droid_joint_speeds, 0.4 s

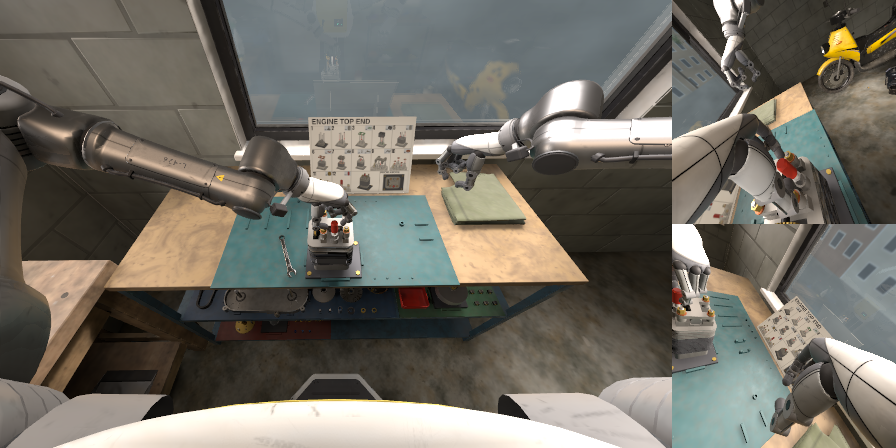R joints 95 91 -102 130 76 -36 32, 578 -295 298, 0 0 -100, 82 57 0, 10, tips 17 32 122, 18 70 124, 7 47 80, -11 43 71. L joints 88 57 -98 132 59 -28 35, 493 3 226, -1 -9 -100, -25 96 -8, 18, tips 16 -27 122, 18 -74 124, 7 -48 76, -11 -43 69. Torso joints 823. Base. Head 0 50. Camera 133 -1 667, 64 0 -77, 0 -100 0

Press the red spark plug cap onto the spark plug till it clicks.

[0.00, 0.00, 0.00, 0.00, 0.00, 0.00, 0.00, 0.90, 0.000, 0.000, 0.000, 0.000, 0.000, 0.000, 0.000, 0.000, 0.000, 0.000, 0.000, 0.000, 0.07, 0.02, 0.01, 0.03, 0.08, 0.00, -0.01, 0.83, 0.000, 0.000, 0.000, 0.000, 0.000, 0.000, 0.000, 0.002, 0.003, 0.000, 0.001, 0.002, 0.000, 0.000, 0.000, 0.000, 0.00, 0.00]
